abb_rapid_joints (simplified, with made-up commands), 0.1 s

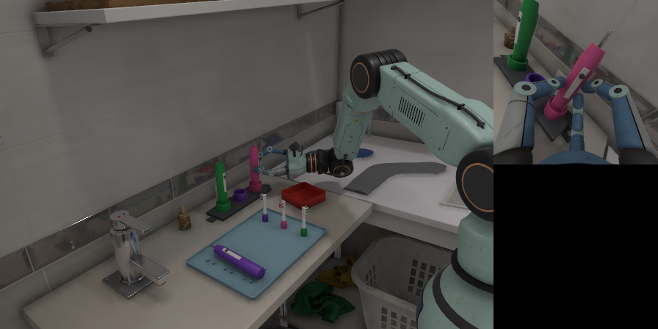R joints 32 61 87 111 82 -66, 639 -153 89, 81 58 -3, 58 -81 2, 23, tips 0 -26 146, 12 12 143, -11 12 143. Torso joints 293. Base. Camera -75 696 573, 61 -69 -39, -76 -65 -6
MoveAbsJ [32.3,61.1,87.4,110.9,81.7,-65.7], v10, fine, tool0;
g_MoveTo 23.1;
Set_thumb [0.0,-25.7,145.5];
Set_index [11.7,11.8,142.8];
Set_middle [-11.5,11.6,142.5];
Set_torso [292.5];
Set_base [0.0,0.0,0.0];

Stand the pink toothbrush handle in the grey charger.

MoveAbsJ [32.3,61.1,87.4,110.9,81.6,-65.7], v10, fine, tool0;
g_MoveTo 25.8;
Set_thumb [0.0,-27.9,145.6];
Set_index [13.8,13.3,142.8];
Set_middle [-13.4,13.2,142.5];
Set_base [-0.1,0.1,0.0];
